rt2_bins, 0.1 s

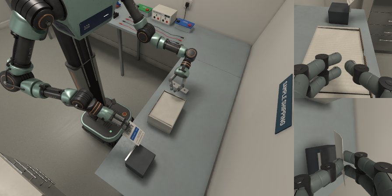R 484 -288 199, 83 16 -53, 54 -3 84, 0, tips 0 -6 144, 12 6 147, -12 7 146. L 572 88 167, 2 -87 -50, -100 -2 0, 4, tips 0 11 145, 12 -10 147, -12 -10 147. Base. Camera 689 -538 882, -25 54 -81, 86 51 7

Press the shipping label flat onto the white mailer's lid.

0 134 144 131 129 133 147 255 128 128 128 128 128 128 128 128 128 128 128 128 128 128 128 246 128 128 128 128 128 128 128 128 128 128 128 128
